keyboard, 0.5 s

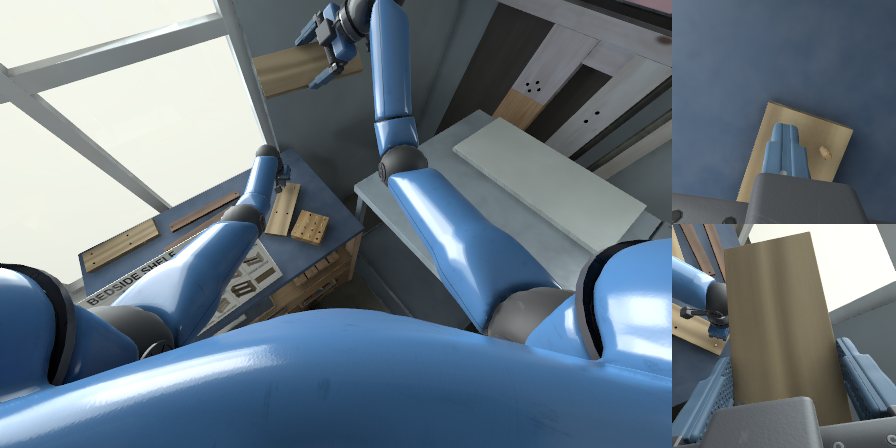R -67 304 616, -72 66 23, -31 -59 74, 90. L -231 777 623, 0 97 26, 100 0 0, 0. Base. Head -2 62. Camera 1678, 0 88 47, 100 0 0

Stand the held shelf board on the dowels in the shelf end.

R> x10 L> d1 r15 s2
